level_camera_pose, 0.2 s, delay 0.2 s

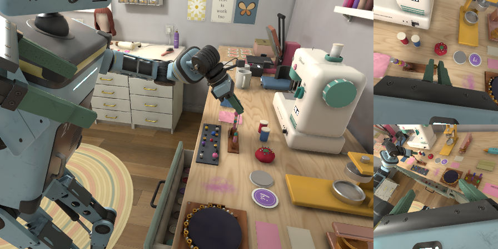R -140 119 280, 61 62 48, 50 17 -85, 110. L 201 355 731, 63 77 -12, -21 2 -98, 11. Base. Camera 529, 2 50 86, 100 -4 0
R465530320561562548550517415110 L550589433563577488479502402011 B500500500

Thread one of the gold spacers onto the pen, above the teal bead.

L551590432563577489479503402009
